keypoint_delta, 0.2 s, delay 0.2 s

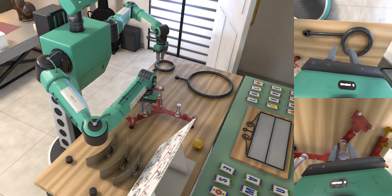R 21 929 1070, 0 100 -1, -99 0 15, 32. L 115 917 1584, 0 100 0, 59 0 81, 40. Base. Camera 1006, 2 62 78, 100 -3 0

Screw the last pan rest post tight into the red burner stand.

R499500499488500543512499458 L500500500500500500500500500 B500500500
